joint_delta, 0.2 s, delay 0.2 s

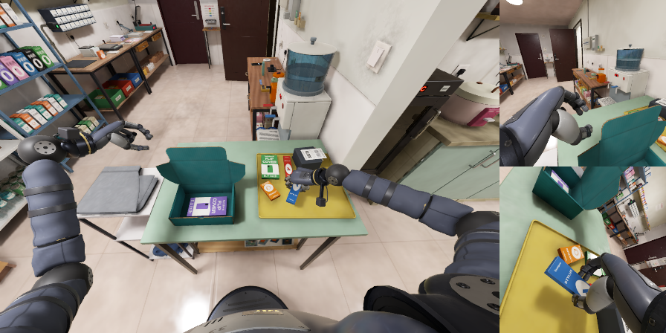R joints 38 62 -62 102 64 -35 -23, 522 -268 875, 22 -11 -97, 57 82 4, 33, tips 15 21 124, 23 69 125, 7 70 125, -10 40 60, -21 39 55. L joints 30 29 10 96 70 -75 5, 607 277 1126, 19 -66 -72, -93 10 -35, 26, tips 15 -26 124, 24 -67 125, 6 -68 125, -10 -40 66, -21 -39 60. Torso joints 778. Base. Head -8 48. Camera 128 -11 1487, 66 -9 -74, -13 -99 0

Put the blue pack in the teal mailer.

R505466544666243303878486t501513497i499493498m500494498r500501497l500501498 L501500500500500500500501t500500500i500500500m500500500r499500500l500500500 B500500500 E500500
